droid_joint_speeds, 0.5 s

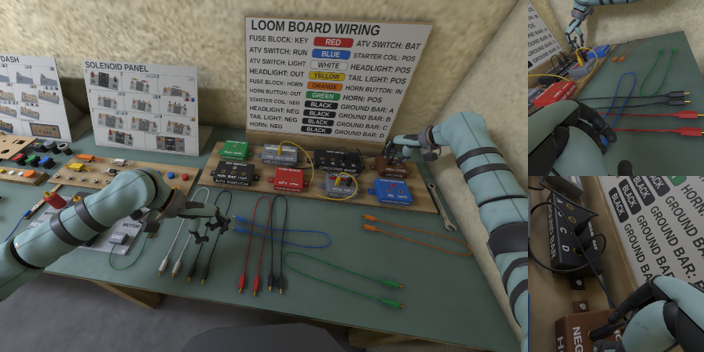R joints 43 50 -6 59 90 -82 -14, 602 -453 69, 3 -5 -100, 89 46 0, 13, tips 13 22 104, 13 57 105, 5 37 64. L joints 37 52 -40 114 113 -76 17, 358 100 64, -42 -21 -88, -45 89 0, 14, tips 14 -21 91, 14 -58 92, 5 -37 62. Torso joints 278. Base. Head -3 43. Camera 122 -5 544, 67 -4 -74, -5 -100 0

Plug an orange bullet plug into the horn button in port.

[0.07, 0.10, 0.00, 0.11, 0.10, -0.18, 0.18, 0.85, 0.000, 0.000, 0.000, 0.000, 0.000, 0.000, 0.000, -0.001, -0.002, 0.00, 0.00, 0.00, 0.00, 0.00, 0.00, 0.00, 0.83, 0.000, 0.000, 0.000, 0.000, 0.000, 0.000, 0.000, 0.000, 0.000, 0.000, 0.000, 0.000, 0.000, 0.00, 0.00]
